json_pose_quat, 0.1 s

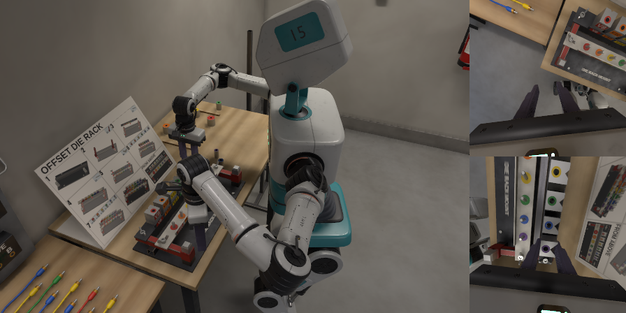R 437 -76 111, 0 0 -100, 93 -36 0, 35. L 336 335 192, 0 0 -100, 18 -98 0, 47. Base. Camera 198 962 1004, 5 -77 -63, -100 -5 -1
{"right": {"position": [0.437, -0.076, 0.111], "rotation": [0.002, -0.824, -0.566, -0.001], "gripper": 0.035}, "left": {"position": [0.336, 0.335, 0.192], "rotation": [0.002, 0.996, 0.090, -0.001], "gripper": 0.047}, "base": [0.000, 0.000, 0.000]}

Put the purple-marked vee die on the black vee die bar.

{"right": {"position": [0.437, -0.076, 0.100], "gripper": 0.001}}
